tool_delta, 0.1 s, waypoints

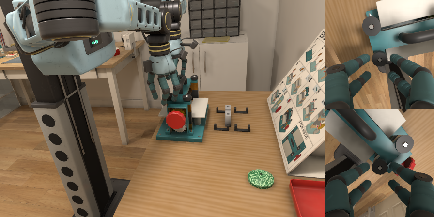R -27 313 683, 0 100 0, 52 0 -86, 34, tips 18 -26 131, 19 25 131, -19 25 131, -19 -25 131. L 15 313 864, 0 100 0, -47 0 -89, 34, tips 19 25 131, 19 -25 131, -19 -24 131, -19 24 131. Base. Camera 1257, -5 46 89, 99 10 0

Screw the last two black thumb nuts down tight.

R507514500500500398499t500499500i500501500m500500500r500500500 L506513501500500398501t500500500i500500500m500501500r500499500 B500500500
